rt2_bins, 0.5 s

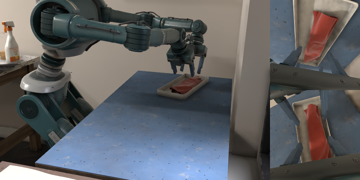R 518 89 87, 19 45 -87, 92 -38 0, 74. L 550 164 79, -15 -39 -91, 93 -37 1, 74. Base. Camera 502 -1341 475, -13 94 -32, 99 15 1

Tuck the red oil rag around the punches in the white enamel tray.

0 134 135 92 129 128 128 83 127 126 96 128 128 128 82 128 128 128
